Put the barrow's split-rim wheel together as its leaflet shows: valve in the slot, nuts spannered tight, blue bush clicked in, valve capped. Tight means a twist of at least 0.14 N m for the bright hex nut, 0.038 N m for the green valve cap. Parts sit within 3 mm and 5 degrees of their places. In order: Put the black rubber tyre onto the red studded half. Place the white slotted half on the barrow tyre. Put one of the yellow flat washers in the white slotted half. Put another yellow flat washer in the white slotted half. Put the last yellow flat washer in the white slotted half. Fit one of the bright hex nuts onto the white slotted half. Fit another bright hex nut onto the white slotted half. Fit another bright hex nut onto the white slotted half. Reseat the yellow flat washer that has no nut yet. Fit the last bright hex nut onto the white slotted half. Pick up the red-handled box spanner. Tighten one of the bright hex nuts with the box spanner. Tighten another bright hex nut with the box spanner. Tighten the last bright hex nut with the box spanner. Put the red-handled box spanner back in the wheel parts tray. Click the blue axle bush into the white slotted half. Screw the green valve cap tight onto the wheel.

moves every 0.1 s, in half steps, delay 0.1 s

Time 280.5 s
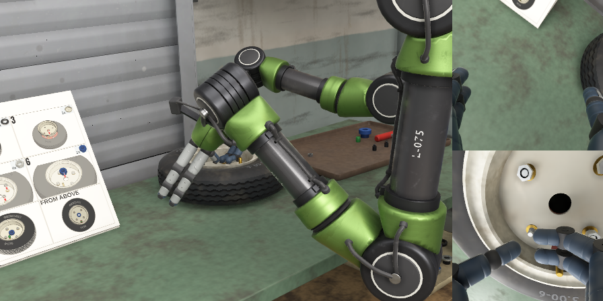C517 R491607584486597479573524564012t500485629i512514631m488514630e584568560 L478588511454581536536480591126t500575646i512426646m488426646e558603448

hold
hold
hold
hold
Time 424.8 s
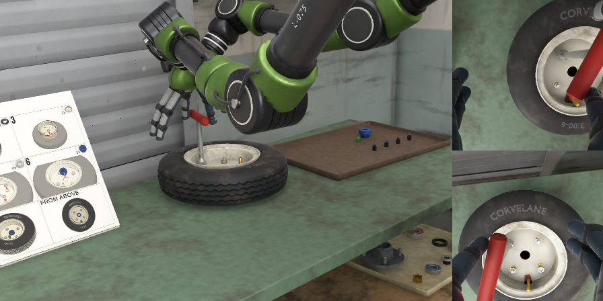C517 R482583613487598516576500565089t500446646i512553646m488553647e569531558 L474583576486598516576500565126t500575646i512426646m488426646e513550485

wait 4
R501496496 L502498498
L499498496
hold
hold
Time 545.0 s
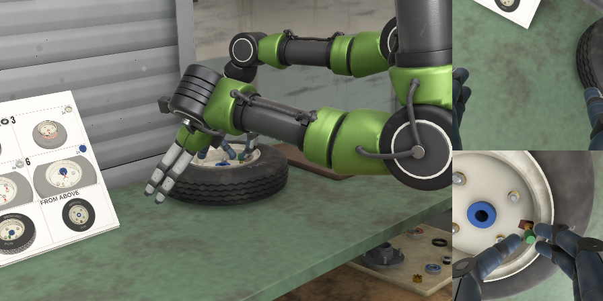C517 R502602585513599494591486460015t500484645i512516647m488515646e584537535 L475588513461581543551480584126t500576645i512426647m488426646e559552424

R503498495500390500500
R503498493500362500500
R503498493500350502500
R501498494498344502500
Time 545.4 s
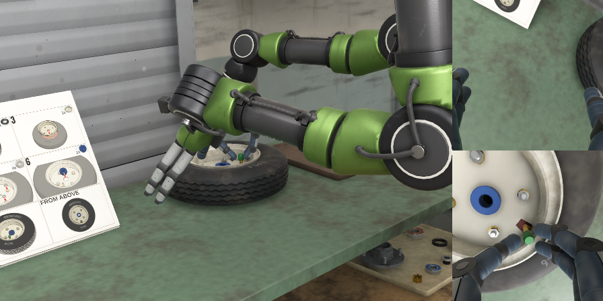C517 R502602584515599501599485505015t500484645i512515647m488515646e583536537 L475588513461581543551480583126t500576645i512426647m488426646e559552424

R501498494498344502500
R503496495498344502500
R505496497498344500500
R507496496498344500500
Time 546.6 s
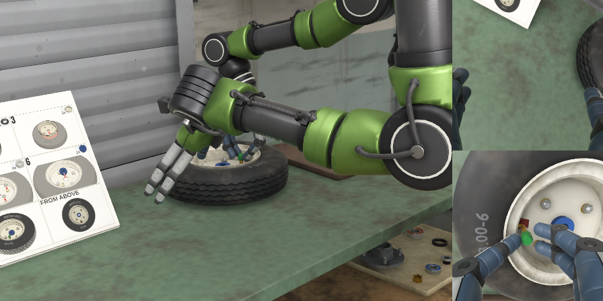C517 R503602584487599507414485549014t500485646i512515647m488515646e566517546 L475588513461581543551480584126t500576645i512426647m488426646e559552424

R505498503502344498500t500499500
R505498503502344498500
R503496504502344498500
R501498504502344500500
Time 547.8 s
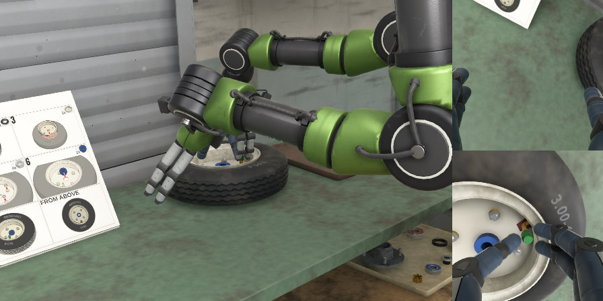C517 R502602584508599487546485413014t500484646i512515647m488515646e581536534 L475588513461581543551480583126t500576645i512426647m488426646e559552424

hold
hold
hold
hold
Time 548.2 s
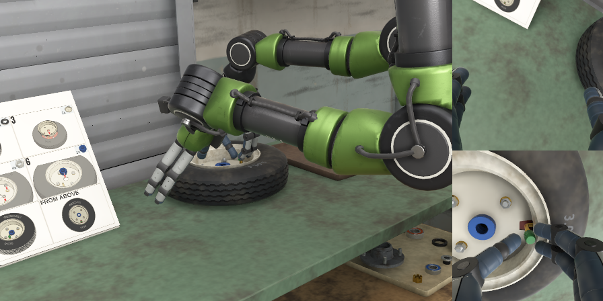C517 R502602585511599492576486437014t500484646i512515647m488515646e583537534 L475588513461581543551480584126t500576645i512426647m488426646e559552424

hold
R504498499t500504500i500497500m500498501
R506498499t500505500i500495500m500496501
Rt500505500i500495500m500496500
Rt500505500i500495500m500494500
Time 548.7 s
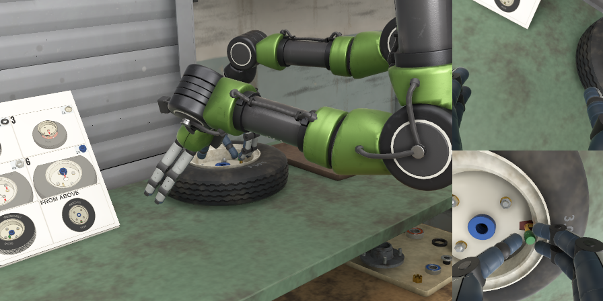C517 R502602585511599492576486437010t500486646i512513647m488514647e584537534 L475588513461581543551480584126t500576645i512426647m488426646e559552424

Rt500501500i500495500m500494500
R504500499498508500500i500495500m500495500
R504500499498548500500t500502499m500499499
R506500501498594500500t500506498i500498499m500498499
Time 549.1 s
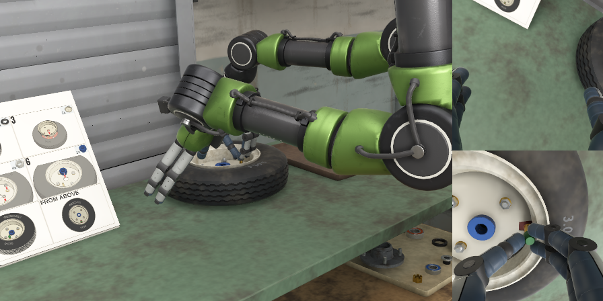C517 R502602585511599491576486436004t500488646i512508647m488509647e584537534 L475588513461581543551480584126t500576645i512426647m488426646e559552424

R506500501500630498500t500510497i500497498m500496498
R508500500502648498500t500511496m500495498
R508500500502654498500t500510496
R510498498502656500500t500509496i500497498m500495497
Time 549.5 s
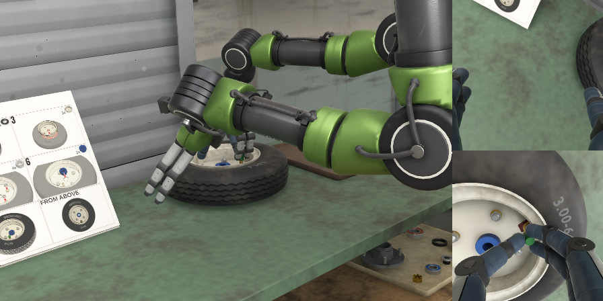C517 R503602585504599485528485405001t500489646i512506646m488508647e581535534 L475588513461581543551480584126t500576645i512426647m488426646e559552424

R509498496502656498500m500495498
R509498494502656498500i500496498
R507498494501656496500
R507498492501656496500
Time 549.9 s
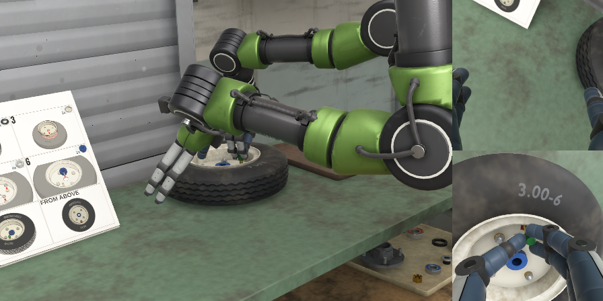C517 R503602585491599487447484417000t500490645i512507646m488508646e574530537 L475588513461581543551480584126t500576645i512426647m488426646e559552424

R505496493499656496500
R504496491500656498500
R502496491500656498500
R502496491498658498500
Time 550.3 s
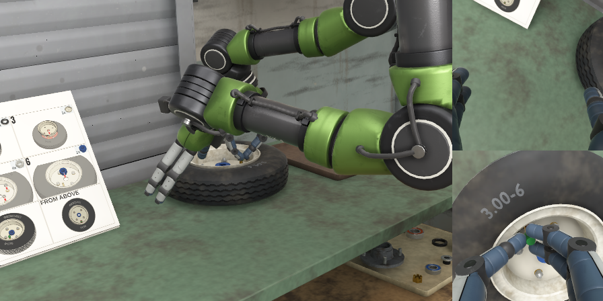C517 R504602584485599498402485486000t500491645i512507646m488508646e567521542 L475588513461581543551480583126t500576645i512426647m488426646e559552424

R501496494498658498500
R499496494498658500500
R499496494498656500500
R497496496498656500500
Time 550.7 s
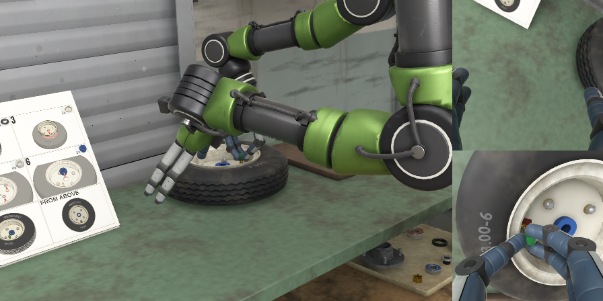C517 R504602584489599510425485565000t500490645i512507646m488508646e566518546 L475588513461581543551480584126t500576645i512426647m488426646e559552424

R498496498496656503500
R498496498496658503500
R498498500498658502500
R498498500498658502500
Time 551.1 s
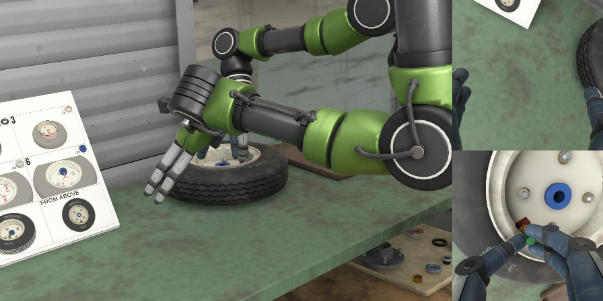C517 R503602583501599515500485599000t500490645i512506646m488508646e572524545 L475588513461581543551480584126t500576645i512426647m488426646e559552424

R498498502498656502500
R501498504499656504500
R501498504501656504500
R503498504501658504500
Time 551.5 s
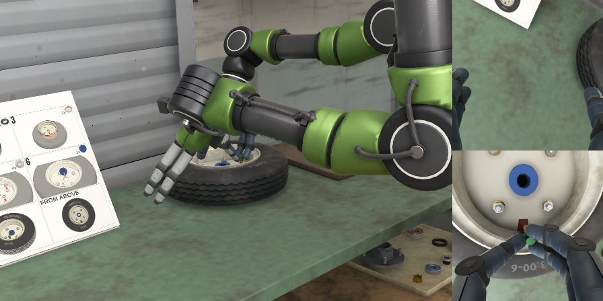C517 R502602584512599509575485565000t500490645i512506646m488507646e579531541 L475588513461581543551480584126t500576645i512426647m488426646e559552424

R503498504501658504500
R503496504501648504500
R502496502503608504500
R502496500503562504500
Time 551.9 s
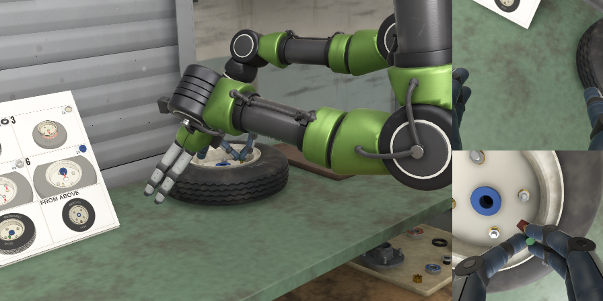C517 R502602585515599497598485486000t500490645i512506646m488507646e584536536 L475588513461581543551480583126t500576645i512426647m488426646e559552424

hold
hold
R502498498
hold
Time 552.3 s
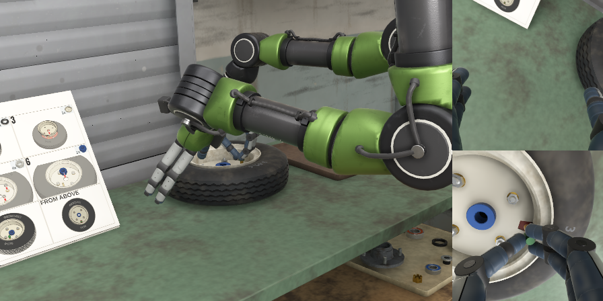C517 R502602585512599494591486460000t500490645i512506646m488507646e585537535 L475588513461581543551480583126t500576645i512426647m488426646e559552424

Rt500507497i500498499m500497498
Rt500502499i500502500m500501500
Rt500496500i500507501m500506500
Rt500494500i500508501m500507501
Rt500494500i500509501m500507500
hold
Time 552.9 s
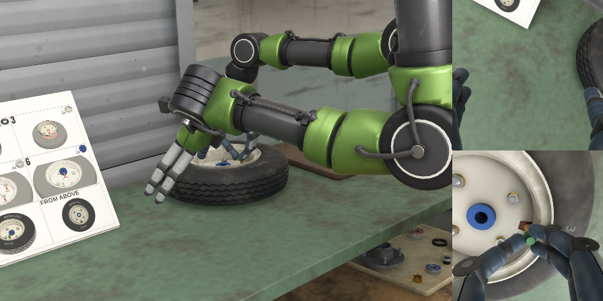C517 R502602585512599494591486460007t500487645i512511646m488511646e584537535 L475588513461581543551480584126t500576645i512426647m488426646e559552424

Ri500502500m500502500
hold
R502498500500474500500i500499500
R501498496500430498500t500501500
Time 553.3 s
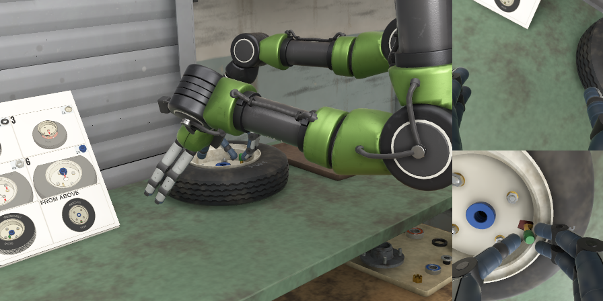C517 R502602585512599494591486460015t500483645i512516647m488515646e584537535 L475588513461581543551480584126t500576645i512426647m488426646e559552424

R503498495500386498500
R503498493500360500500
R503498493498348502500
R501496494498344502500
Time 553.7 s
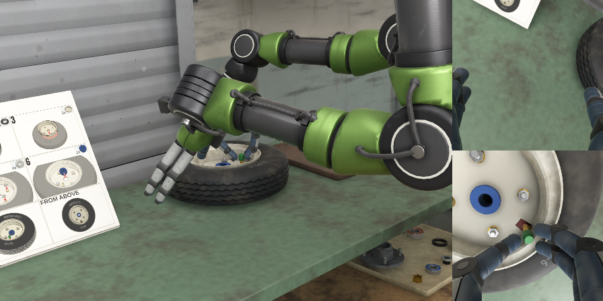C517 R503602584516599501599484507014t500484645i512515647m488516647e583536537 L475588513461581543551480583126t500576645i512426647m488426646e559552424

R501496494498344502500
R503496495498344502500
R505498497496344501500
R507498496496344501500
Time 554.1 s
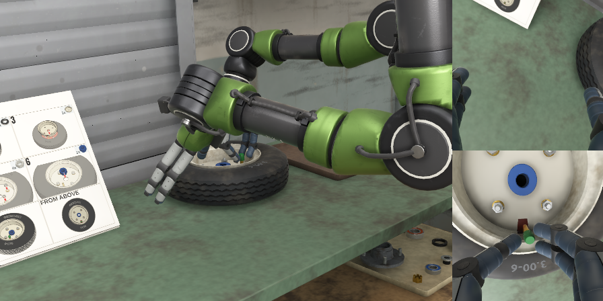C517 R503602584509599513559485579014t500484645i512515647m488516647e578530542 L475588513461581543551480584126t500576645i512426647m488426646e559552424

R507498496498344500500
R507496496498344500500
R510498498498344498500t500499500
R510498498498344498500
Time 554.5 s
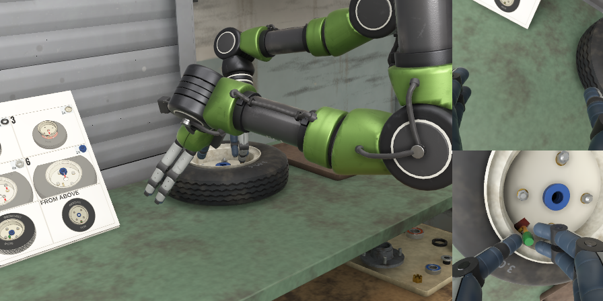C517 R503602584496599515479485597013t500485645i512515647m488516647e571522546 L475588513461581543551480584126t500576645i512426647m488426646e559552424

R508498500500344498500t500498501
R506496501500344498500
R506496501500344498500
R506498501502344498500
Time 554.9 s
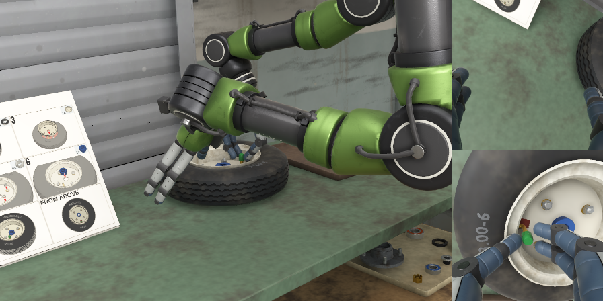C517 R503602584486599507413485547013t500485645i512515647m488516647e566518545 L475588513461581543551480584126t500576645i512426647m488426646e559552424

R505498503502346498500t500498501
R503498504502344498500
R501498504502344500500
R501498504502344500500t500500499
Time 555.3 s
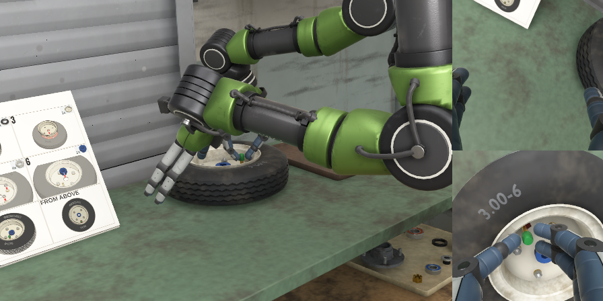C517 R503602585486599494407485465015t500483646i512515647m488516647e568523541 L475588513461581543551480584126t500576645i512426647m488426646e559552424

R500498502502344500500t500501499
R500498502502344500500
R498498500502344502500
R498498500502344502500
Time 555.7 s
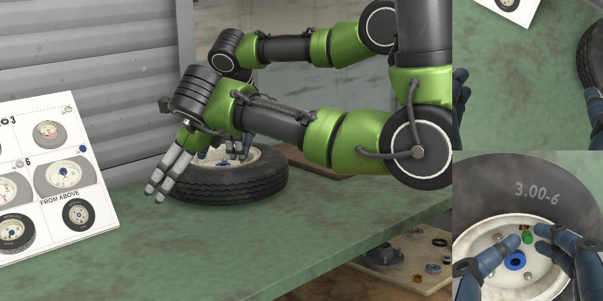C517 R503602585496599485466485407015t500484645i512515647m488516647e575531536 L475588513461581543551480583126t500576645i512426647m488426646e559552424

R498498500503344504500
R498498498503346504500
R498498500503372504500
R498496502503416504500
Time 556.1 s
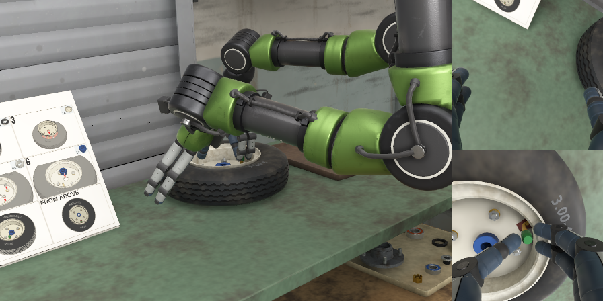C517 R503602585508599487548485414015t500484645i512515647m488516647e582536534 L475588513461581543551480583126t500576645i512426647m488426646e559552424

R500498502
hold
hold
hold
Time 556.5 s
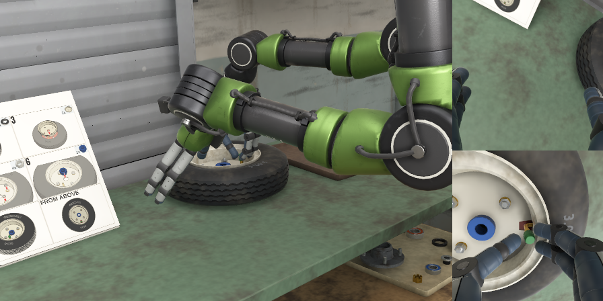C517 R502602585511599491576486436015t500484645i512515647m488516647e584537534 L475588513461581543551480584126t500576645i512426647m488426646e559552424

hold
Rt500504500i500496500m500496500
R504498499t500505500i500495500m500495500
Ri500495500m500495500
Rt500505500i500495500m500495500
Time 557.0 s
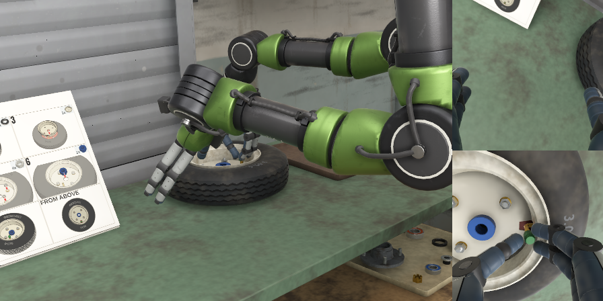C517 R502602585511599491576486437008t500487645i512512647m488512647e584537534 L475588513461581543551480584126t500576645i512426647m488426646e559552424

Rt500505500i500495500m500495500
R504498499500508500500t500499500i500495500m500495500
R506500499498548498500t500502499i500499499m500499499
R506500501498594498500t500505498i500497498m500497498
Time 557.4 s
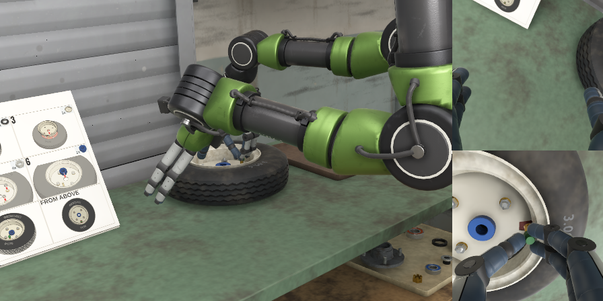C517 R503602585510599491575486435003t500488646i512508647m488509647e584537534 L475588513461581543551480584126t500576645i512426647m488426646e559552424

R507500503500630500500t500509496i500495497m500495497
R507500503502648500500
R508498500502654500500
R510498498502656498500t500508497
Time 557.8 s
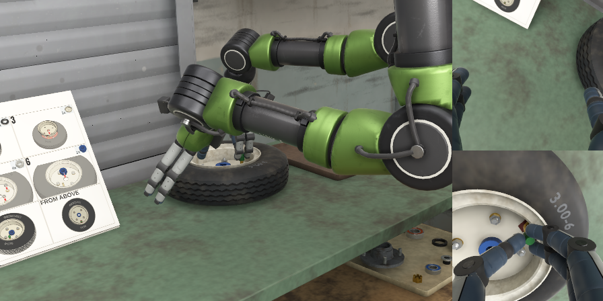C517 R503602585502599485518485403000t500490645i512506646m488508646e581535534 L475588513461581543551480584126t500576645i512426647m488426646e559552424

R509498496502656498500
R509498496502656498500
R507498494502656498500
R507496492501656496500
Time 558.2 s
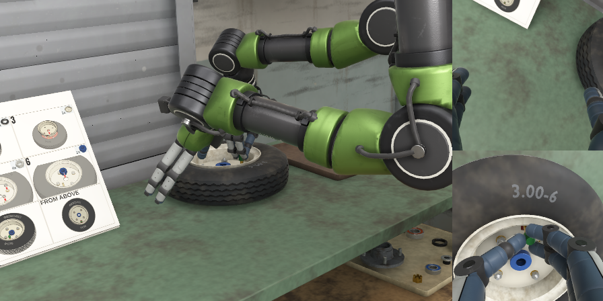C517 R504602585490599488438484423000t500490645i512506646m488508646e574530536 L475588513461581543551480584126t500576645i512426647m488426646e559552424

R505496493499656496500
R505496493499656496500
R503496493498656498500
R502496491498656498500
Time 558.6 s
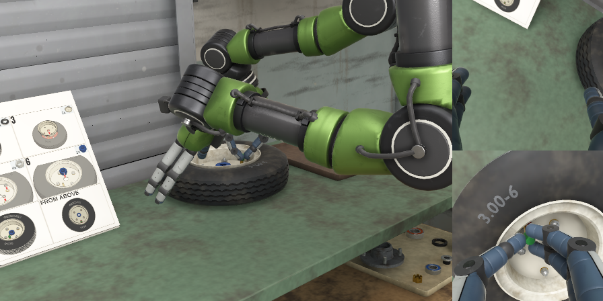C517 R504602585485599500401485496000t500490645i512506646m488507646e568521542 L475588513461581543551480583126t500576645i512426647m488426646e559552424

R500496492498658498500
R499496494498658498500
R499496494498658500500
R497496496498656500500
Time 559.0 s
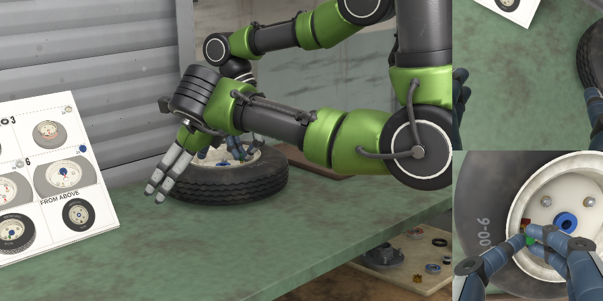C517 R504602584491599511433485572000t500490645i512506646m488507646e566518546 L475588513461581543551480584126t500576645i512426647m488426646e559552424

R497498496498656502500
R498496498496656503500
R498498498498658502500
R498498500498658502500
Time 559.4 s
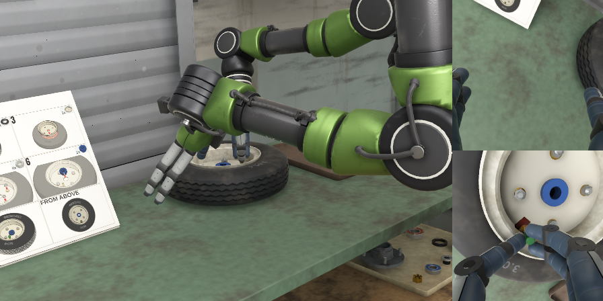C517 R503602584502599515510485598000t500490645i512506646m488507646e572524545 L475588513461581543551480584126t500576645i512426647m488426646e559552424

R498498502498658502500
R498498502499658504500
R501498504501656504500
R501498504501656504500
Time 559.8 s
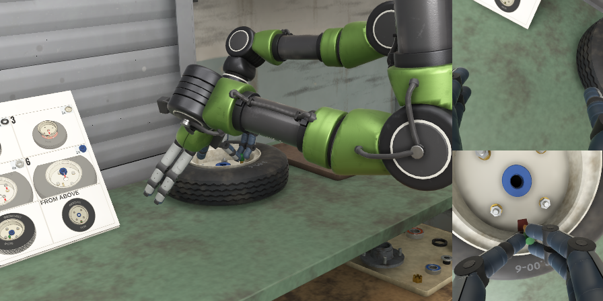C517 R502602584513599508581485556000t500490645i512506646m488507646e579531541 L475588513461581543551480584126t500576645i512426647m488426646e559552424

R503498505501656504500
R503498505503648504500
R503498504503608504500
R502498502503562504500
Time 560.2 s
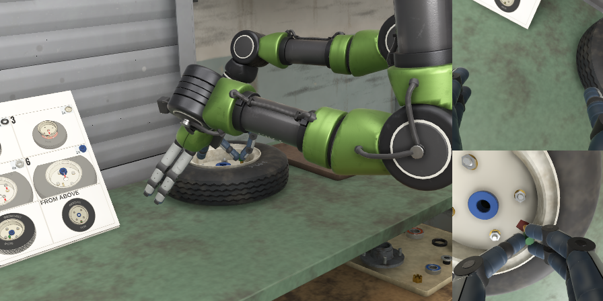C517 R502602585515599496596485477000t500489645i512506646m488507646e584536536 L475588513461581543551480584126t500576645i512426647m488426646e559552424

hold
hold
hold
hold
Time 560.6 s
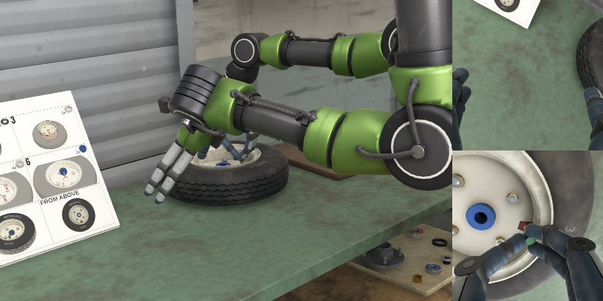C517 R502602585512599494591486460000t500490645i512506646m488507646e584537535 L475588513461581543551480583126t500576645i512426647m488426646e559552424

hold
R502496500500500500500t500506497i500498499m500497499
Rt500501499i500502500m500502500
Rt500496500i500507501m500506501
Rt500494501i500508501m500507501
Rt500494501i500508501m500507501
Rt500496500
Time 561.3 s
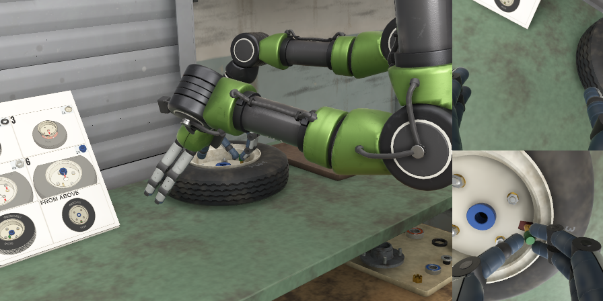C517 R502602585513599494591486460009t500486645i512512646m488512647e584537535 L475588513461581543551480583126t500576645i512426647m488426646e559552424

Rt500499500i500502500m500502500
hold
R502500498500476500500
R503500495500432500500
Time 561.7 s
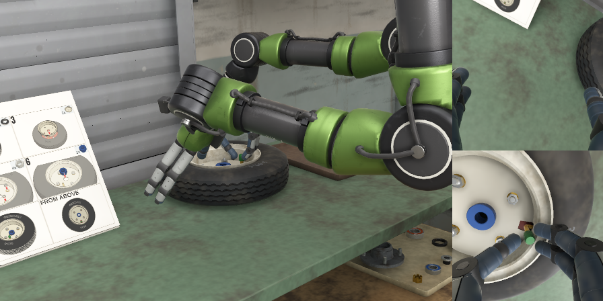C517 R502602585513599494591486460015t500484646i512515647m488515647e584537535 L475588513461581543551480584126t500576645i512426647m488426646e559552424

R503500493500390500500
R503498493500364500500
R503498493500354502500
R501498494498350502500
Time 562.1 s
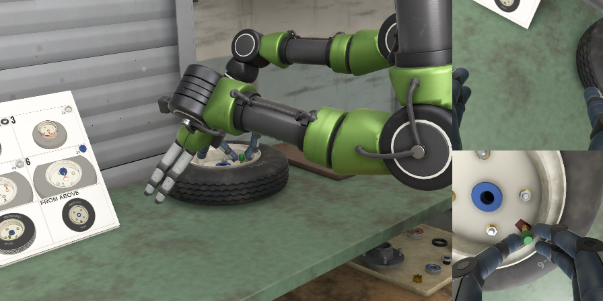C517 R503603584515599502598485515014t500484646i512515647m488515647e584536537 L475588513461581543551480583126t500576645i512426647m488426646e559552424

R503498493498348502500
R503496495498348502500
R505496497498350502500
R505496497498350500500
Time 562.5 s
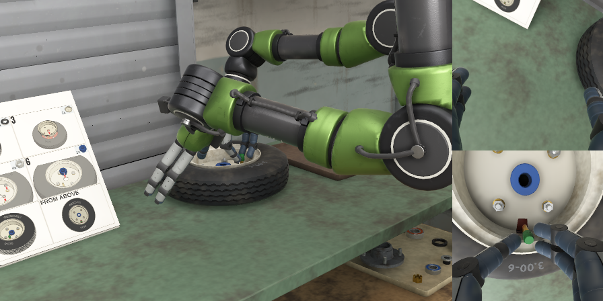C517 R503602584508599513554485583014t500484646i512515647m488515647e579531541 L475588513461581543551480584126t500576645i512426647m488426646e559552424

R507498496498350498500
R507498496498350498500
R510498498498350498500
R510498498498350498500
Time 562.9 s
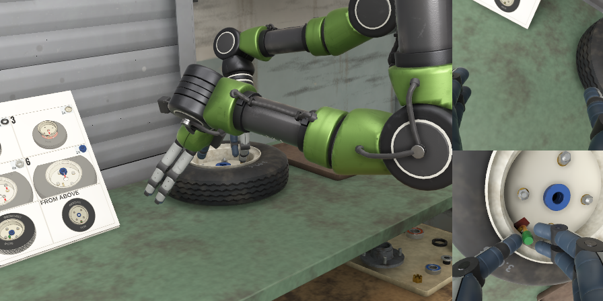C517 R503602584496599515476485596013t500485645i512515647m488515647e572523546 L475588513461581543551480584126t500576645i512426647m488426646e559552424

R508498498498374498500
R507498496498418498500t500498501
R505498497t500497501
hold
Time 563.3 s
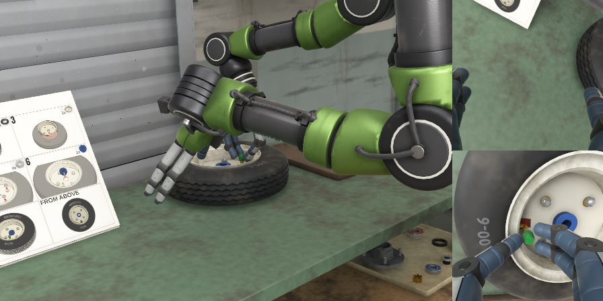C517 R504602584489599508424486563012t500486645i512515647m488515647e566517546 L475588513461581543551480584126t500576645i512426647m488426646e559552424

Rt500496501
Rt500496501
Rt500502501i500496500m500495500
Rt500504501i500495500
Ri500495500m500494500
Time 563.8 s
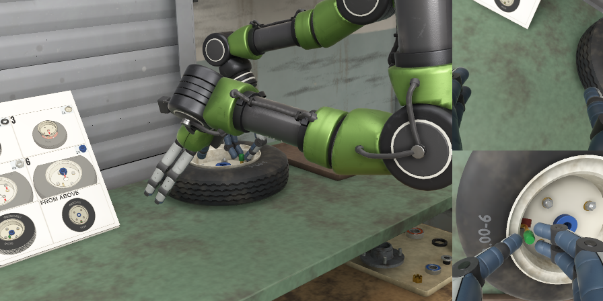C517 R504602584489599508422486561012t500486645i512515647m488515647e566517546 L475588513461581543551480584126t500576645i512426647m488426646e559552424

Rt500505500i500495500m500494500
Rt500506500i500495500m500494500
Rt500501500i500494500m500499500
Rt500502499i500499499m500498499
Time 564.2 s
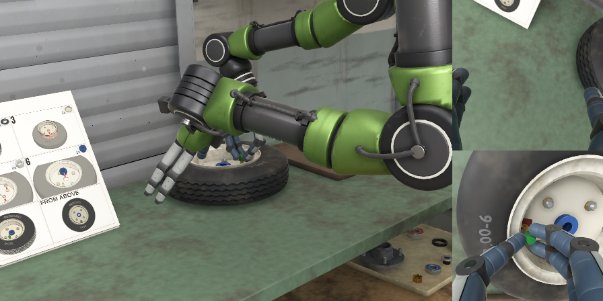C517 R504602584489599508422486561003t500490646i512510647m488509648e566517546 L475588513461581543551480583126t500576645i512426647m488426646e559552424

Rt500506497i500496498m500495498
Rt500510495i500494496m500492496
Rt500512494i500492496m500490495
R502498500500506500500m500491496
R500498498502532500500
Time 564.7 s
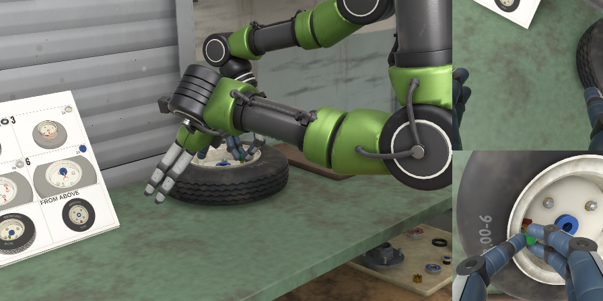C517 R504603584489599508422487561000t500491645i512508646m488507646e566517546 L475588513461581543551480584126t500576645i512426647m488426646e559552424

R499496496502564500500
R497496496502588500500
R497496496500600502500
R497498496500604502500
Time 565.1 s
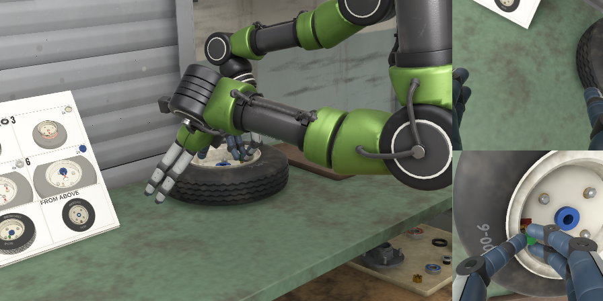C517 R504603584492599511440486579000t500491645i512508646m488507646e567518546 L475588513461581543551480583126t500576645i512426647m488426646e559552424

R498498498500606502500
R498498498500606502500
R498496498498606502500
R498498500498606502500
